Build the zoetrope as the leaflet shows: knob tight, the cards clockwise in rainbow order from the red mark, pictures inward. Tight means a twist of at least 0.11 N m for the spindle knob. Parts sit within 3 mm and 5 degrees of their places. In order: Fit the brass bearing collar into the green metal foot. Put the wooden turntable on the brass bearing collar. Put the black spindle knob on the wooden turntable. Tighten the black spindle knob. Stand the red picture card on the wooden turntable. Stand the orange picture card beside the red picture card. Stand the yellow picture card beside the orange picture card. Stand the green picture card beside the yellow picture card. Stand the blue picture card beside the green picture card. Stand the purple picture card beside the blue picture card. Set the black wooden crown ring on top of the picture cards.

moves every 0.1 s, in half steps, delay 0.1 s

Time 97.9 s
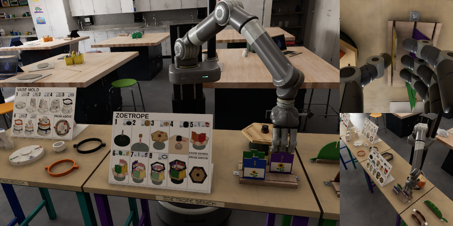C524 R601641460499600494478494403014t500480676i530518678m500518678r470518678e562515536

R500498506490500502500t500506500i500496500m500495500r500495500
R502498504490500502500t500506500i500496500m500495500r500495500
Rt500505500i500496500m500495500r500495500
R500496500t500505500i500496500m500495500r500495500
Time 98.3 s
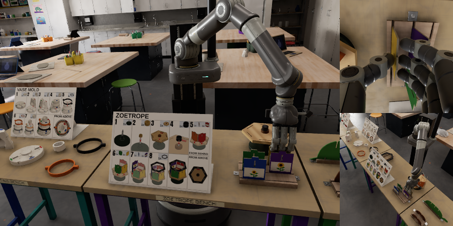C524 R601640461497599488478487403001t500487676i530513678m500512678r470512678e564512538

R500470502t500500499i500495500m500500499r500499500
R500438502498498500500t500500499i500499500m500500499r500501499
R498414504496488498500t500508497i500498499m500496499r500497499
R494410506494472498500t500514495i500497498m500493498r500493498
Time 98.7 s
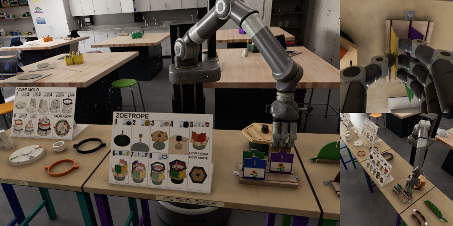C524 R601631461498599486480486403001t500486676i530510678m500511678r470511678e562505543

R492428508488450496500t500517493i500494497m500491497r500491497
R491448514482432497500i500493497m500490496
R489460516478426501500t500514493i500492497
R489464516478424505500
